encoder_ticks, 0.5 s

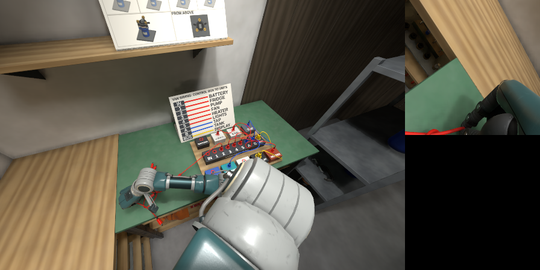R joints 9 22 -33 104 33 -61 -39, 462 -22 830, 24 -10 -97, 37 93 0, 0, tips 18 40 125, 21 51 126, 7 45 63, -10 43 56, -22 41 51. Torso joints 803. Base. Head -54 49. Camera 98 -66 1522, 39 -53 -76, -80 -59 0
2149,2303,1673,3236,2428,1359,1600,0,18,40,125,21,51,126,7,45,63,-10,43,56,-22,41,51,803,0,0,2048,1439,2606

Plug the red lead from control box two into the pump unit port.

2163,2285,1663,3192,2426,1380,1588,0,17,57,119,19,34,119,7,45,63,-10,43,56,-22,41,51,803,0,0,2048,1439,2606
